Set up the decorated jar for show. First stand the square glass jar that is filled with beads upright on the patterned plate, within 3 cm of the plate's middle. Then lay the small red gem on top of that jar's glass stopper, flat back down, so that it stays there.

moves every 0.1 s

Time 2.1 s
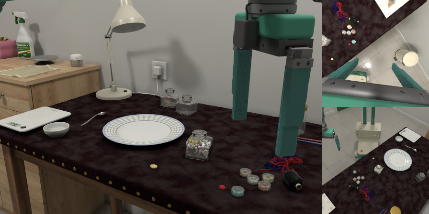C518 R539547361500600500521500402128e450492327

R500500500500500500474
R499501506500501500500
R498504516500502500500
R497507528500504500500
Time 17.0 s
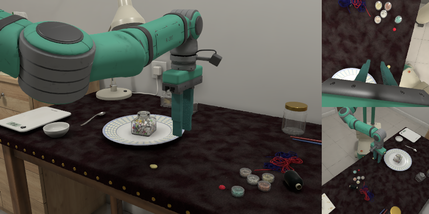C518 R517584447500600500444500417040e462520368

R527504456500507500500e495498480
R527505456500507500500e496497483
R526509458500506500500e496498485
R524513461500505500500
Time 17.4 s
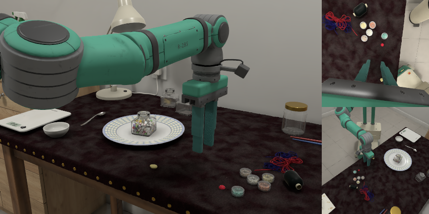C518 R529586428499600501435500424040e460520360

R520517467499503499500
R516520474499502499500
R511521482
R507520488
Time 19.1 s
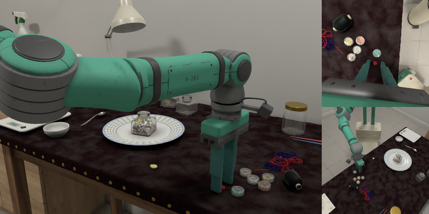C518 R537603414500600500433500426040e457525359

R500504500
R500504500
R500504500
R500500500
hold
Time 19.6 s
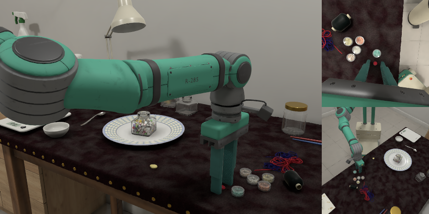C518 R537604414500600500433500426040e457525359

hold
hold
hold
hold
R500500500500500500460
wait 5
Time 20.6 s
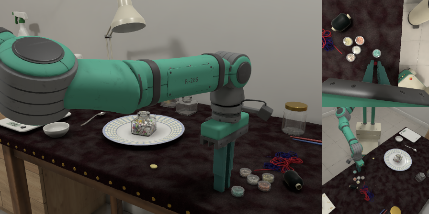C518 R537604414500600500433500426014e457525359

R500491500
R500480500
R499469501
R497463504
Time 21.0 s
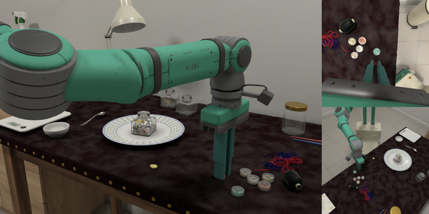C518 R537594414501600500433500426014e458522358

R493459511e506482496
R488458519e507481499
R482466529e506488505
R478476537e506495511
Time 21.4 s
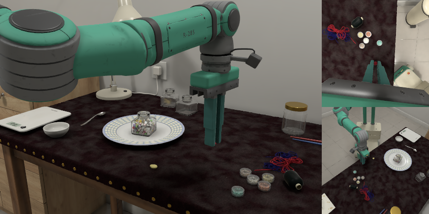C518 R530578424501600500433500426014e460516357

R475487542e505500515
R473494544e504503518
R473499544e504505520
R473500544e504506522
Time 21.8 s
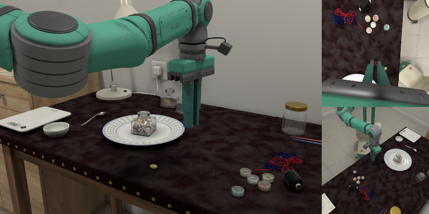C518 R519575443500600500433500426014e462517365

R473500544e504506523
R473500544e504504525
R473500544e503504527
R473500544e503504528
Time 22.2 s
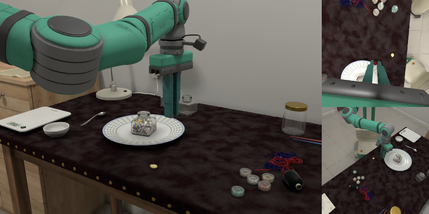C518 R507575463500600500433500426014e464519376

R473500545e503502530
R473500544e502502531
R473500543e501502532
R474501542e500501532
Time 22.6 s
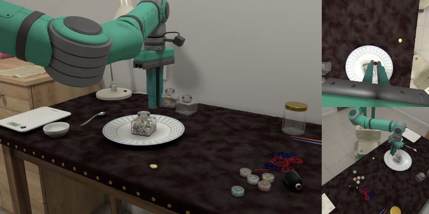C518 R495575482500600500433500426014e465519390

R477503538e499502530
R480506533e497503526
R485511525e496505520
R489515518e496507513
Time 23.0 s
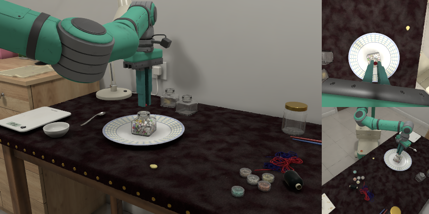C518 R487579495500600500433500426014e464520402

R495515509
R498513503
R500510500
R500507500
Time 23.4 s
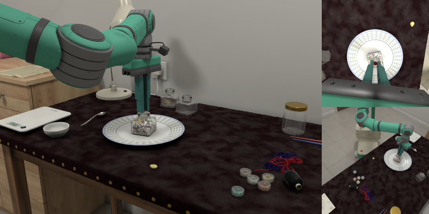C518 R486584497500600500433500426014e462523404

R500504500
R500503500
R500502500
hold
hold
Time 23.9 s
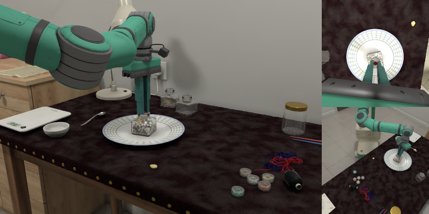C518 R486585497500600500433500426014e462524404

R500501500500500500518
hold
hold
hold
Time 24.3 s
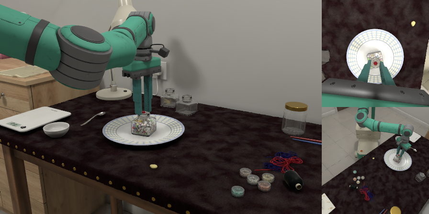C518 R486585497500600500433500426032e462524404

R500496500500500500518
R500488500
R500477499500500500520
R499469499e506484499
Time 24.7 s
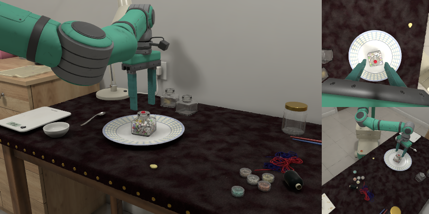C518 R486578497500600500433500426070e463522404

R496464496500500500515e509476495
R491463492e512467488
R486467488e512464484
R484474486e509470483
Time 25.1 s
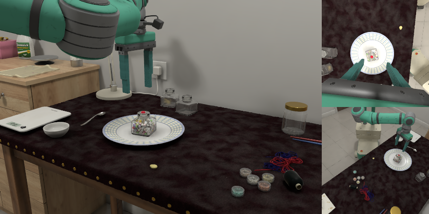C518 R481563493501600500433501426085e468509399

R485481487e507474484
R487486489e505479487
R491491493
R496496497
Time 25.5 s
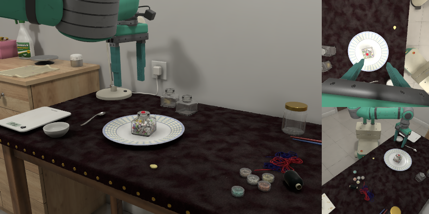C518 R476558489501600500433501426085e470501393

hold
hold
hold
hold
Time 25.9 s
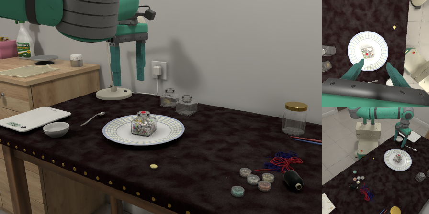C518 R476558489500600500433500426085e470501393

hold
hold
hold
hold
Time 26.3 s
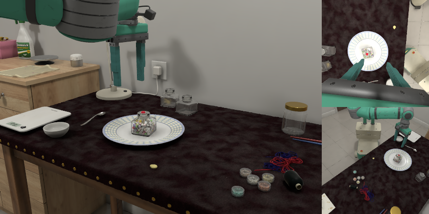C518 R476558489500600500433500426085e470501393

done
